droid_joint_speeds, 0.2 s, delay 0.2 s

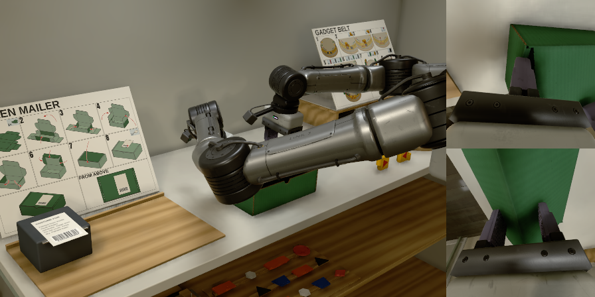R joints 76 2 -84 80 70 -92 -14, 528 90 153, 9 0 -100, 100 -1 9, 52. L joints 59 35 -63 76 81 -80 32, 606 209 82, -1 -35 -94, -1 -94 35, 0. Torso joints 479. Base. Camera -373 1031 673, 71 -59 -38, -63 -77 2

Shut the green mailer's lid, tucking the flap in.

[-0.04, 0.05, -0.23, 0.31, -0.58, 0.12, 0.36, 0.55, 0.00, 0.00, 0.00, 0.01, 0.00, 0.00, 0.00, 1.00, 0.000, 0.000, 0.000, 0.00]
